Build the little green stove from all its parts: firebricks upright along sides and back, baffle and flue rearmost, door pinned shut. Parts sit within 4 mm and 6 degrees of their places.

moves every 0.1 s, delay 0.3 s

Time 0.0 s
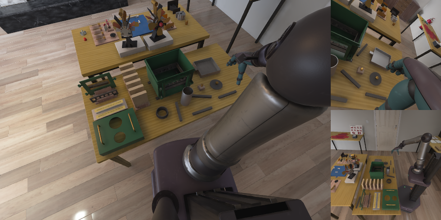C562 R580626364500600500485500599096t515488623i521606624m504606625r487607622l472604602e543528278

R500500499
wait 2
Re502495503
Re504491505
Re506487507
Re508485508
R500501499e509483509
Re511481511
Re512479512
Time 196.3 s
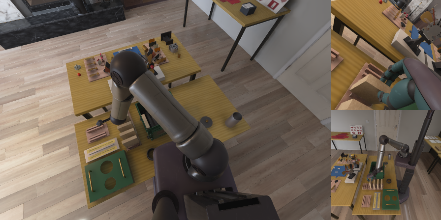C562 R428706343500600501458500591014t515531624i524560625m506560625r490540560l479539554e477573316

R508424501500509500500
R517427504500515500500
R528431508500521500500r499501499l500501499
R541439512499526500500
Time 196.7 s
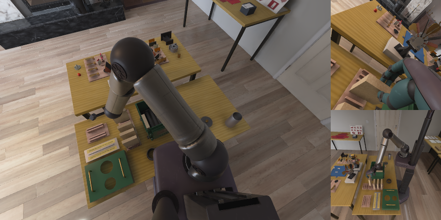C562 R428687344500600501459499591014t515531624i524560625m506560625r490541557l479539553e484558309

R551447515499530500500
R559456518499532500500
R564465519499533499500
R568473521500534499500
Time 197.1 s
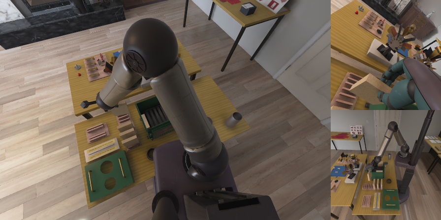C562 R435665346500600501477499597014t515531624i524560625m506560625r490542556l478541551e497544302

R571480522500535499500
R572487523500535500500
R573492523500535500500
R573497523500535500500
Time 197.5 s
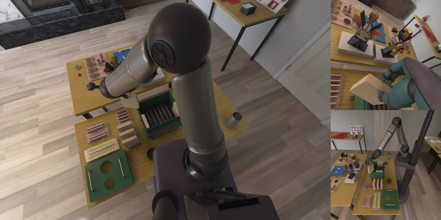C562 R453653352500600500511500599014t515531624i524560625m506560625r490542556l478541551e508537297

R573502522500536499500
R572509522500537499500m500489495r500501500l500501500
R569516521500537500500e498510520
R562526520500538500500
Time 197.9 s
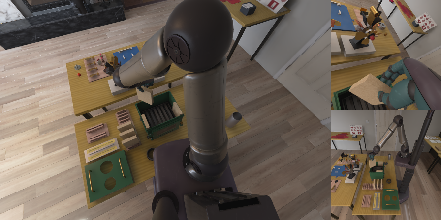C562 R475651360500600500547500588014t515531624i524560625m506560625r490542556l478541551e514535297

R553537516500536500500
R536548511500527499500
R521555505501516499500
R508551501
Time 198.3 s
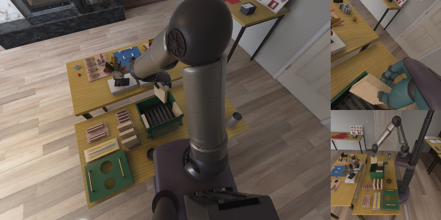C562 R498656368500600499581500559014t516531624i524560625m507560625r490543556l478542551e513539305

R503541498
R501524498
hold
R502503500500500501500
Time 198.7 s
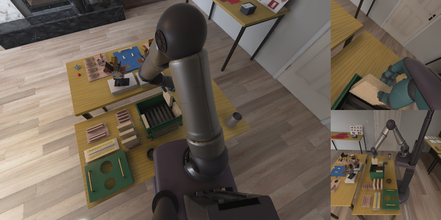C562 R505671370501600500590500543014t516531624i524560625m507560625r490543556l478542551e508546314

hold
hold
R501498499
R501498500
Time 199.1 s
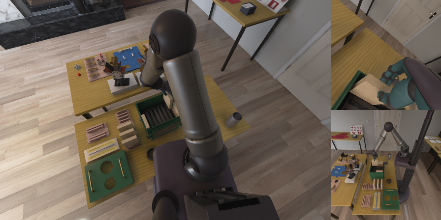C562 R505677370501600500590499543014t516531624i524560625m507560625r490543556l478542551e505550318

R504498504499500499500
R507498509498500498500
R511501511
R513504510
